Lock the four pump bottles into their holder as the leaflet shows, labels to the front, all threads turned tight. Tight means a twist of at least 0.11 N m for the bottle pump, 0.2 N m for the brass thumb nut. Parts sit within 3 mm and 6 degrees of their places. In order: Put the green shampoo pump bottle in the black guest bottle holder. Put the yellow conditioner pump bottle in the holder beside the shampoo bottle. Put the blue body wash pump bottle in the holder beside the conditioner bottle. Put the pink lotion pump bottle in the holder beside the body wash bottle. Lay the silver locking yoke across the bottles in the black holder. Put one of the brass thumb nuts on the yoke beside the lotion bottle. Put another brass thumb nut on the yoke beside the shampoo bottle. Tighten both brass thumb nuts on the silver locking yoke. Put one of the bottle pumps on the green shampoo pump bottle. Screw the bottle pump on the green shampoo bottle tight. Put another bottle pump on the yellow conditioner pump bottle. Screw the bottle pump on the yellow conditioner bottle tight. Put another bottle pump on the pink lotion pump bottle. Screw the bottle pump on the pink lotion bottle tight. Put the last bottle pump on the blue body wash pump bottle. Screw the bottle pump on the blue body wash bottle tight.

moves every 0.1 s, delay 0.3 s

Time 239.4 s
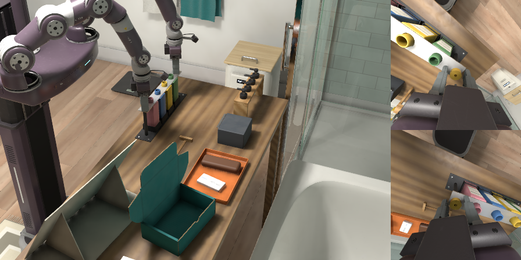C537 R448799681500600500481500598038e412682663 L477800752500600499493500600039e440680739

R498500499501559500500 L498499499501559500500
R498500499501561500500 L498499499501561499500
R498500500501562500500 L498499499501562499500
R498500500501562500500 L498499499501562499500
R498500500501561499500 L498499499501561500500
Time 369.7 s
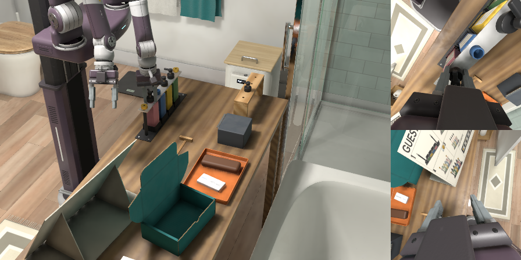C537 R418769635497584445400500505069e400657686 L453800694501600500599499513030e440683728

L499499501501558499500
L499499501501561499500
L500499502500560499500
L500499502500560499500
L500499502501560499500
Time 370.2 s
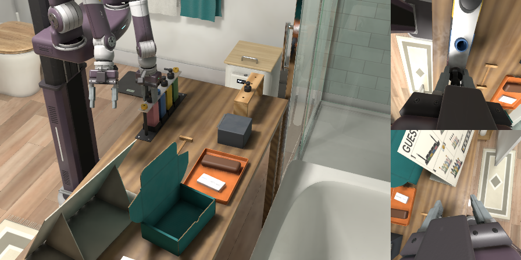C537 R418769635497584445400500505069e400657686 L453800694501600500586499450030e440683728

L500499502501560499500
L500499502501560499500
L499499502501560499500
L499499502500560499500
L500499502500560499500
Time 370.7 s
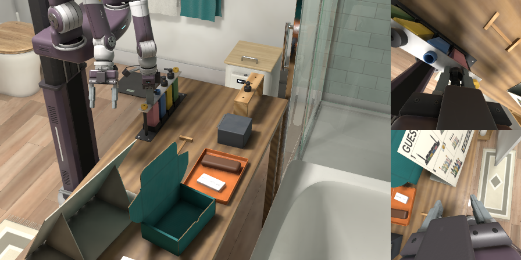C537 R418769635497584445400500505069e400657686 L453801694500600500496500400030e440683728

L500499502500560498500
L500499502500560498500
L500499502501560499500
L500499502501560499500
L500499502501561498500
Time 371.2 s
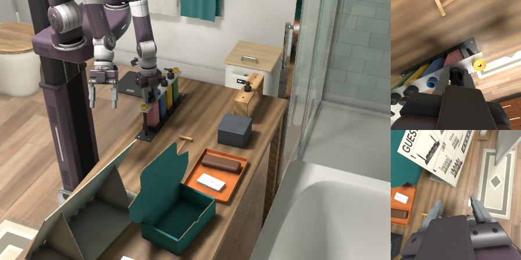C537 R418769635497584445400500505069e400657686 L453801694500600499410500457030e440683728

L500499502500560498500
L500499502500560498500
L500499502500560498500
L500499502500560498500
L500499502500558498500
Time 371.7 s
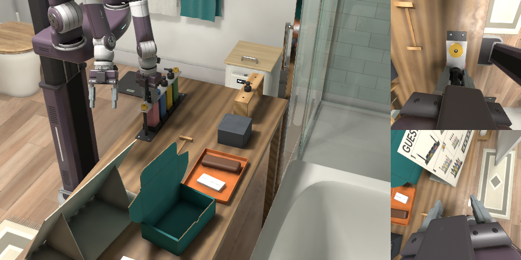C537 R418769635497584445400500505069e400657686 L453801694500600500420500560030e440683728

L500499502500546499500
L500499501500532499500
L500499501500524499500
L500499501500523499500
L500499501500523499500
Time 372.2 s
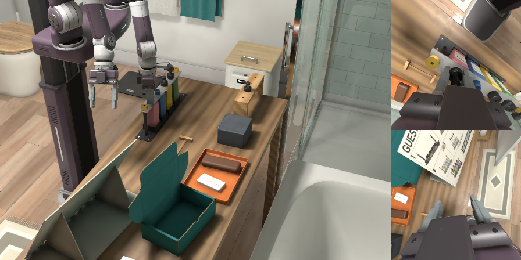C537 R418769635497584445400500505069e400657686 L453801694500600500502500600030e440684728

L500499501500523499500
L500499501500523499500
L500499502500522500500
L500499502500514500500
hold
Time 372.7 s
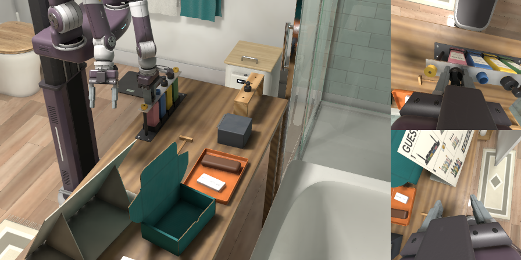C537 R418769635497584445400500505069e400657686 L453801694501600500542500591030e440684728

hold
L499499502500501500518
hold
hold
hold
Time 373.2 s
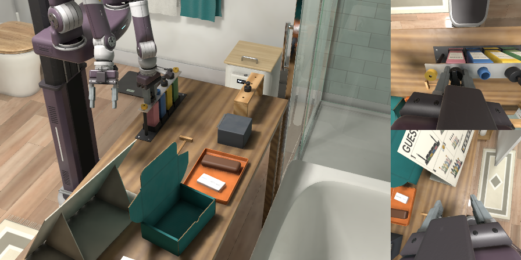C537 R418769635497584445400500505069e400657686 L453801694500600500555500583033e440684728

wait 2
L499486501
L501474502499499500500
L508466504499493500500
L518467507498484500500
L532478509494472499500
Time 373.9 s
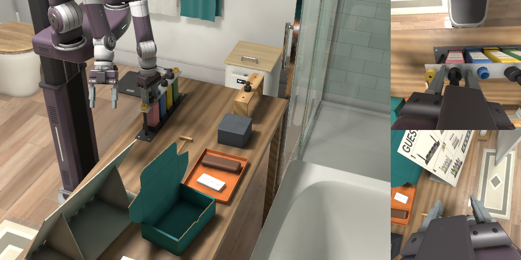C537 R418769635497584445400500505069e400657686 L453799694500600500556500583048e440682728

L543492510490464497500
L546499511486463495500
L543499509482466494500
L539499509481469494500
L537498508480471494500
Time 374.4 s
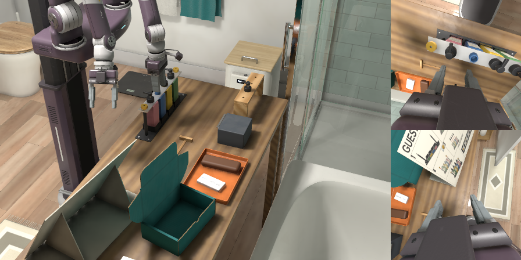C537 R418769635497584445400500505069e400657686 L465787697504600492524507597048e445672737

L538498508479472494500
L540498510478472495500
L544498511477469497500
L547498512477467500503
L550499514478464504500
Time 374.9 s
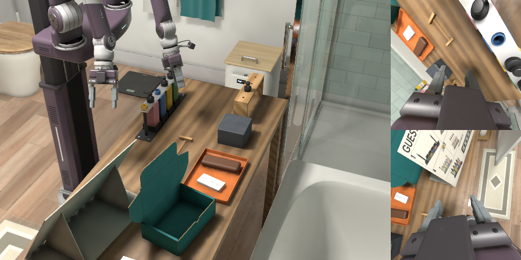C537 R418769635497584445400500505069e400657686 L486787701525591468473539588048e452672744

L550499516480463508500
L550500517482464513500
L547501516485466517500
L536501513489473517500
L525500509492481514500
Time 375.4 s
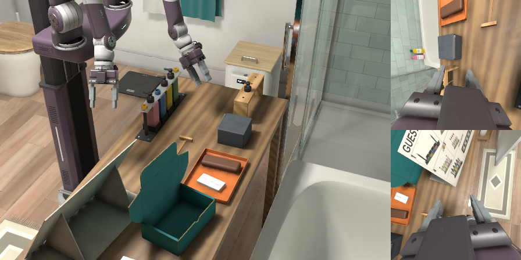C537 R418769635497584445400500505069e400657686 L510787707546578457431562538051e463678750

L519500507494487512500
L518500506494488512500
L517500507494488512500
L516501507494488511500
L515501506495488511500
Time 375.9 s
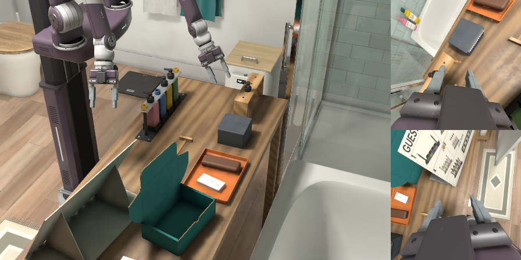C537 R418769635497584445400500505069e400657686 L528788712542582462410543492051e472681755

L515499506495488510500
L515499507496488510500
L516500507496487510500
L526500510494479512500
L537501513493471513500
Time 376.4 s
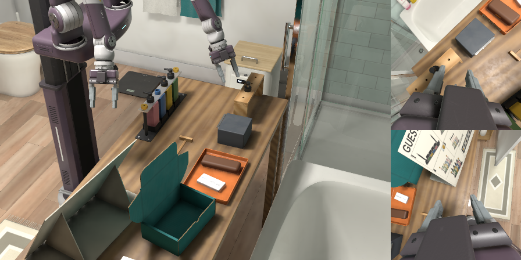C537 R418769635497584445400500505069e400657686 L537788715534586462408523469051e479684759

L536501513494471509500
L528500511496477503500
L515498506498486500500
hold
hold
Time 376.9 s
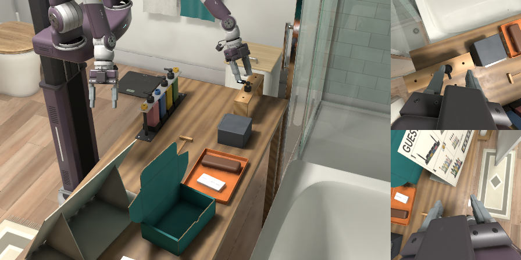C537 R418769636497584445400500505069e400657686 L551789720531589466424501435051e484694763

hold
hold
hold
L497510504
L495520507500501499497
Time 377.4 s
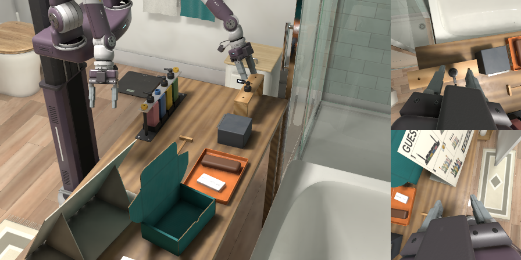C537 R418769636497584445400500505069e400657686 L555789722535588468433500426051e485695763

L496529506
L499530503
L502526499
L504518496
L503509496
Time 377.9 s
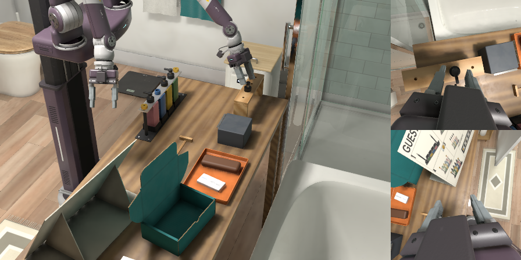C537 R418769636497584445400500505069e400657686 L554796723535588468432500426048e486700763

L501502499
hold
L499499501500500500468
hold
hold
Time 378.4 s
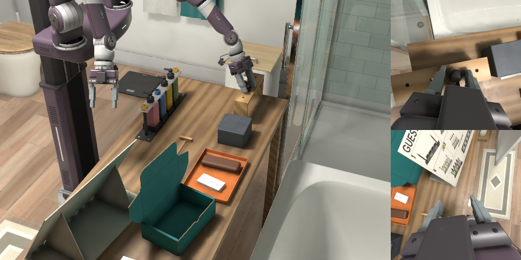C537 R418769635497584445400500505069e400657686 L556805722535588468432500426048e487709762

hold
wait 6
L498486501
L498473501
L498458501
L498449501
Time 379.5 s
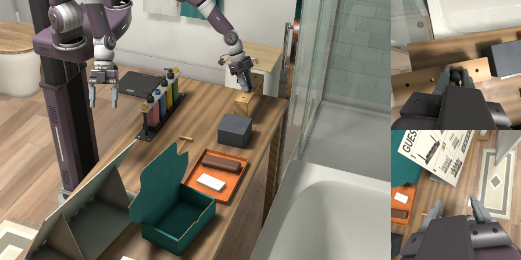C537 R418769636497584445400500505069e400657686 L556805722535588468432500426030e487709762

L498442501
L495444501
L482454498
L466468494499499501500
L453481489497497501500
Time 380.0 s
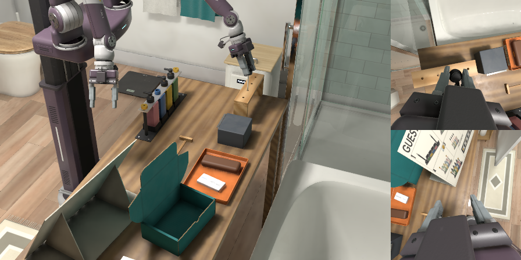C537 R418769636497584445400500505069e400657686 L555781722536588468432501426030e484692763

L446490487495496502500
L443495487495496503500
L443497489496496503500
L442498491497496503500
L441499493498496502500
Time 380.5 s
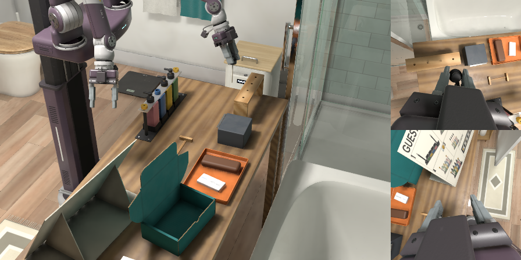C537 R418769635497584445400500505069e400657686 L535769717536586465436496423030e473671762

L440500495499497502500
L438501496500498502500
L440501497501499502500
L441502497502500501500
L441502497503501501500
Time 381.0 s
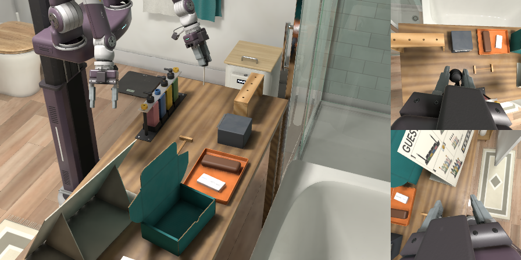C537 R418769635497584445400500505069e400657686 L507768712536586464442491419030e455663760

L441501497503502500500
L443500498504503500500e470494501
Re501499500 L446500499504504499500e475492497
L457501499504504499500e481494497
L470501500503503499500e486497498
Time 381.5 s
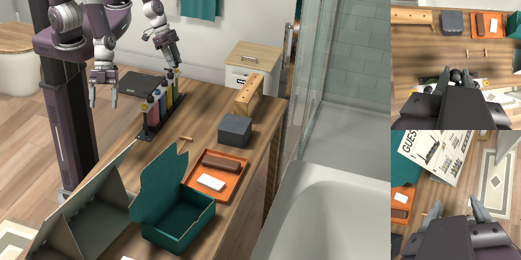C537 R418769635497584445400500505069e400657686 L477768709537587468441495419030e434663763

L484500501502502500500
hold
hold
L500500501
hold
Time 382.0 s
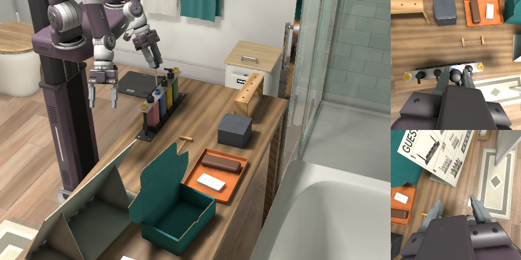C537 R418769635497584445400500505069e400657686 L461768709537588471437500422030e425660763

hold
L501508500500499500500
L502517498
L502522499500499500500
L501524500
L500533501
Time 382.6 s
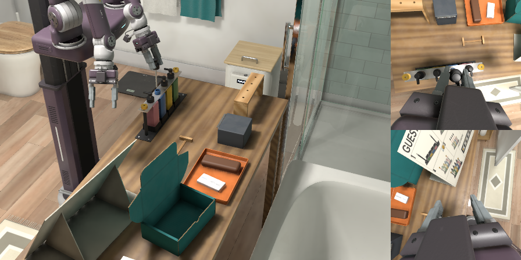C537 R418769636497584445400500505069e400657686 L461771708537589471438500422030e426661762

L500539502
L500536502e502533495
L500526502e502522493
L499514502
L499504501
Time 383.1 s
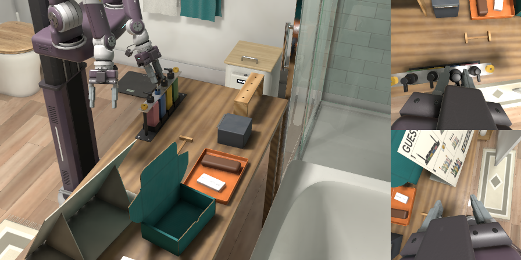C537 R418769635497584445400500505069e400657686 L462787708537589472438501421030e427675759

hold
hold
L500505501500500499500
L500511501
L500512501
L500510501e502508496
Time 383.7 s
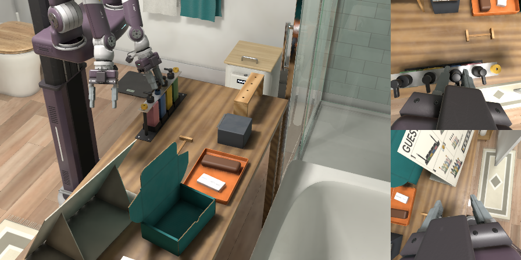C537 R418769635497584445400500505069e400657686 L462793708537588471438500421030e428681757

L499505502500500500500
L500502502
hold
hold
L500499501500500500500
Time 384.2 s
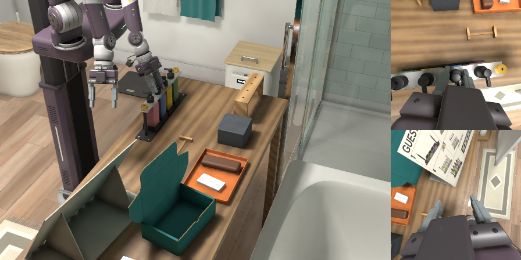C537 R418769636497584445400500505069e400657686 L462797708538588471438501421030e428685755

hold
hold
hold
L500500501500500500516
hold
hold
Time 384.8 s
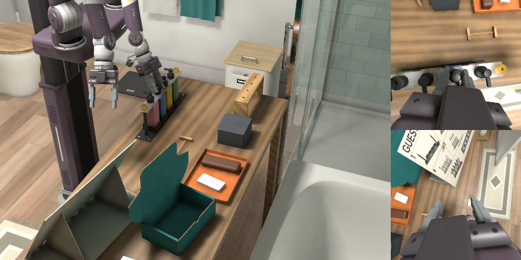C537 R418769635497584445400500505069e400657686 L462797708538588471438501421030e428685756

hold
L500499501500500500504
L499499501501499504500
L499500501503497508500
L499501502503496513500
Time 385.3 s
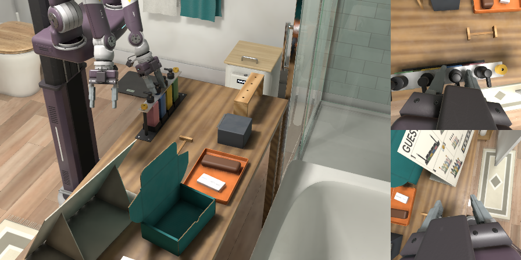C537 R418769635497584445400500505069e400657686 L462797708538588471438501421046e428685755

L499501501503496516500
L499500501503496516500
L500500501504495512500
L500500501504494510500
L499500501504494508500
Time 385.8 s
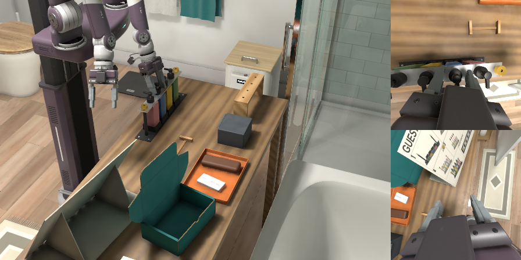C537 R418769635497584445400500505069e400657686 L461798708524594476443494418050e435680749

L499500501504495505500
hold
L500499500
L500498500499500500500
hold
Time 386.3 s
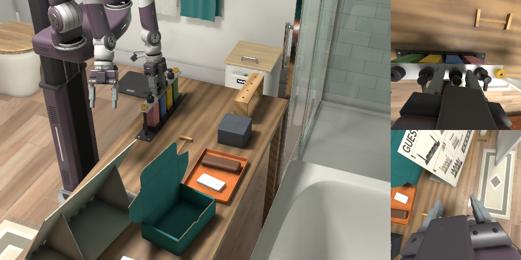C537 R418769635497584445400500505069e400657686 L461798709509599485452491413050e446675736

hold
hold
hold
L500499501
hold
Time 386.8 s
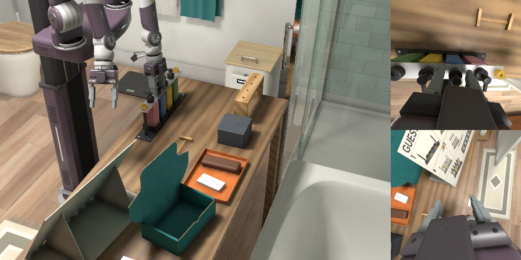C537 R418769635497584445400500505069e400657686 L461798709508599486453491412050e446675735

hold
L500499501
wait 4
L500499501
hold
hold
L500500503505494502500e499503500
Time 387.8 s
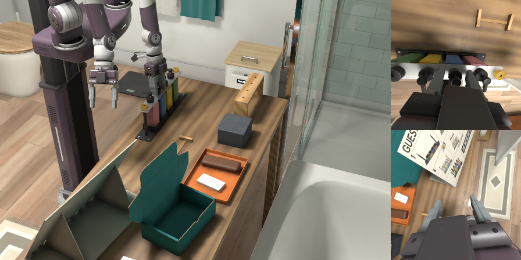C537 R418769635497584445400500505069e400657686 L461798708508599486453491412050e446675735

L498501504512484507500
L494502504515481510500
L486502503512485512467
hold
hold
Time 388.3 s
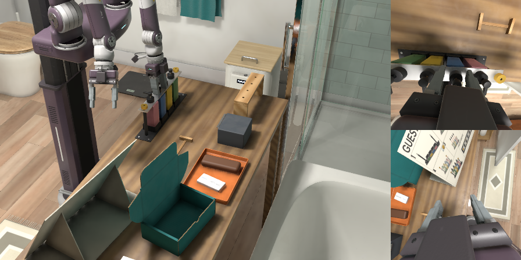C537 R418769635497584445400500505069e400657686 L464798709511599489457495410050e447675734

hold
hold
hold
L500500501
L500500501500504500500
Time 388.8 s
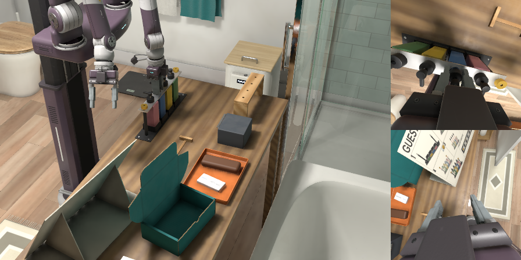C537 R418769635497584445400500505069e400657686 L460799709502600501469501405031e447677732

L499500501500511500500
L499500502500526500500
L499500502501545500500
L500501502501556500500
L500501502501560500500
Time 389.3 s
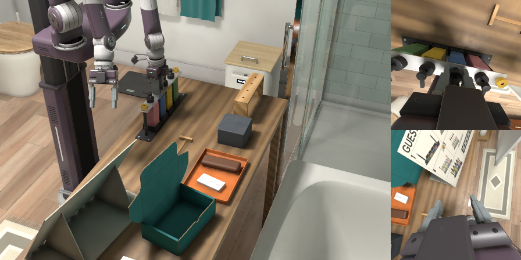C537 R418769635497584445400500505069e400657686 L460799709501600501463501407031e447677732

L500500503501561499500
L500500503501562499500
L501501504502561499500
L502501504502561498500
L502501504501561498500
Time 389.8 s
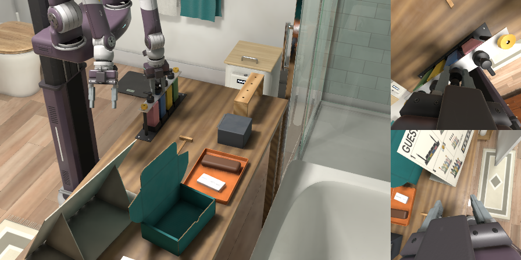C537 R418769635497584445400500505069e400657686 L460799708500600499403500477031e447677733

L503501503501561498500
L504500503501561499500
L505500502501561499500
L506500501501561499500
L506500500501561498500
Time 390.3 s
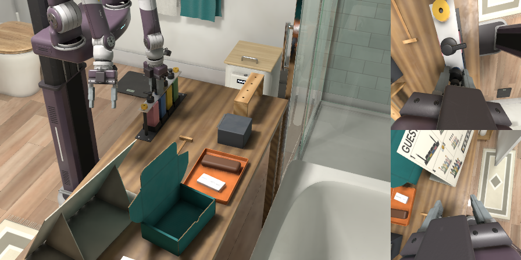C537 R417769635497584445400500505069e400657686 L459799709500600500435500576031e447677733

L506500499500561498500
L506500498500561499500
L506500498500545499500
L505500497499522498519
L505500497499506498500
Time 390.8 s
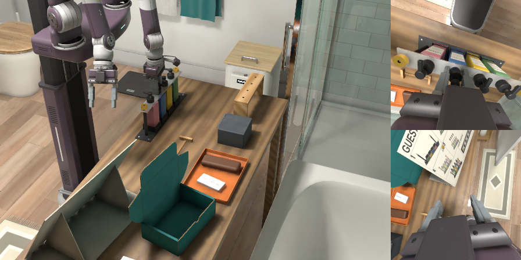C537 R417769636497584445400500505069e400657686 L459799710500600501538499593031e447678733

hold
hold
L499498501500499500520
L499498501500493500500
L499498501499484500500
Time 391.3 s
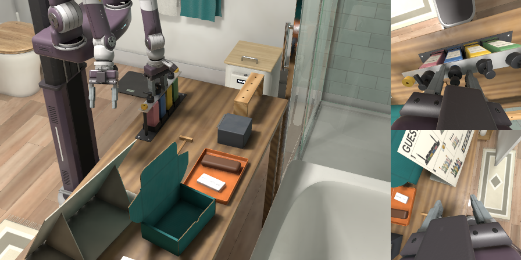C537 R418769635497584445400500505069e400657686 L460800709501600501572499569050e447678733

L500499501499470500500
L500499501499455500500
L500499502499445500500
L499499502499442500500
L499499501499442500500
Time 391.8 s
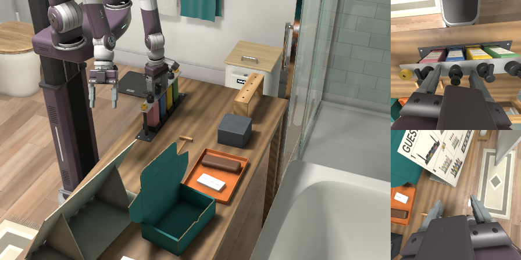C537 R418769635497584445400500505069e400657686 L460799709501600500554499584070e447678733

L499499501499442500500
L499499501499442501500
L499499502499442501500
L500499502500442501500
L500499501500442500500
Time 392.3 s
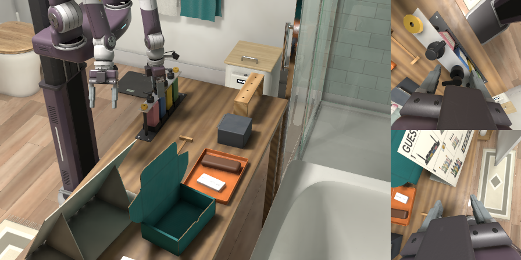C537 R418769635497584445400500505069e400657686 L460799709501600500457501590070e447678733

L499499501499442500500
L499499501499442500500
L499500502499443501500
L500500502499443500490
L500499502499442500500
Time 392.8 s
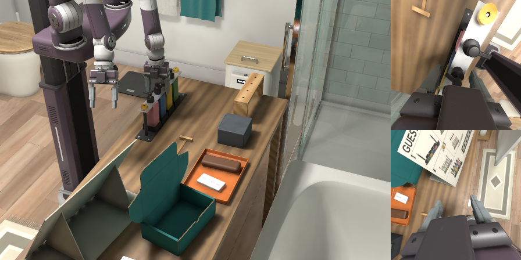C537 R418769635497584445400500505069e400657686 L460799709501600501400501507070e446678733

L499499501499442500500
L499499501499456500500
L499499502499480500500
hold
L500499502500500500500
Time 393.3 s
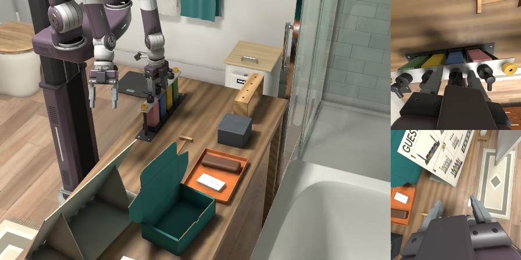C537 R418769635497584445400500505069e400657686 L460799709501600501444501417060e446678733

L500499501
hold
L499499501500500500484
L498499502
L497499502499500500462
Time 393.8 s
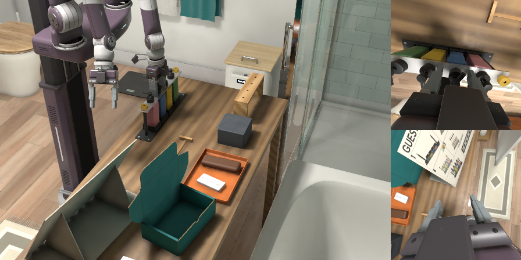C537 R418769635497584445400500505069e400657686 L460799709501600501460501408060e446678733

L497499502
hold
L498500502500516500500
L498500502500539500500
L498500502501555500500
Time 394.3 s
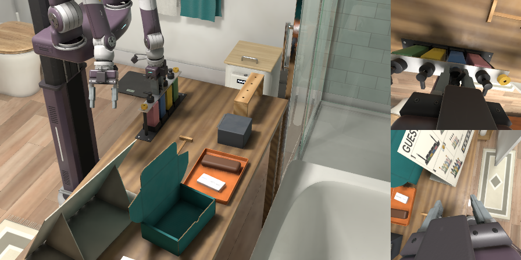C537 R418769635497584445400500505069e400657686 L460799709501600500460501408030e446678733

L499500502501561500500
L499500502501562500500
L500500502502561499500
L500500502502561499500
L500500502501561499500
